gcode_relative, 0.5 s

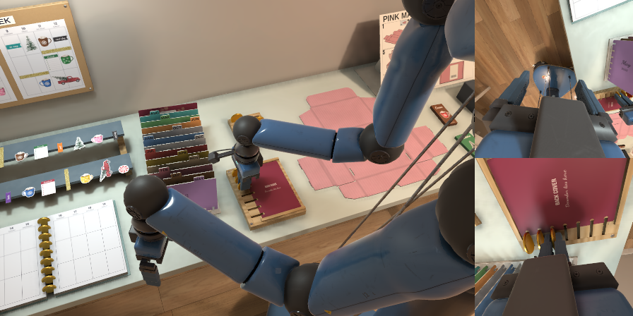R 375 -259 43, 0 0 -100, -49 87 0, 9. L 505 92 213, 0 0 -100, 0 -100 0, 94. Base. Camera 304 477 1035, 8 -64 -77, -99 -17 3

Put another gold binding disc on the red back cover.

T1 G91 G1 X0.1 Y0.1 Z12.3 A0.0 B0.0 C0.0 S12.7
